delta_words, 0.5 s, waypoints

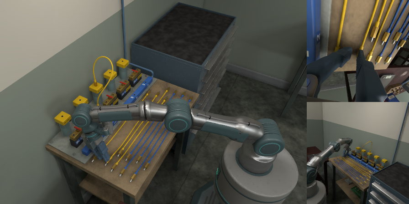R -183 1027 683, 30 94 -18, 82 -35 -44, 17. Base. Camera 1051, 2 70 71, 100 -3 0

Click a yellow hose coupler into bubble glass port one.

R right 1 up 26 near 4 tipaway 1 tipleft 2 B500500500
